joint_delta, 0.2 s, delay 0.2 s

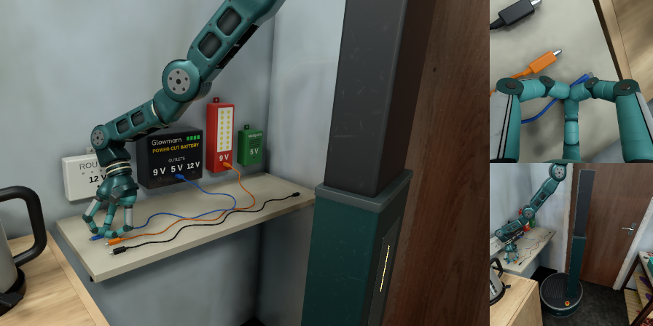R joints -21 33 29 16 -92 -10, 428 214 1, 7 37 -93, 93 31 19, 2, tips 0 -11 136, 5 3 134, -9 5 135. Torso joints 837. Base. Camera -286 631 433, 56 -78 -29, -80 -59 5

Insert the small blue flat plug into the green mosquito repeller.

R500467589501447516504t500516488i482489483m521488481 B500500500
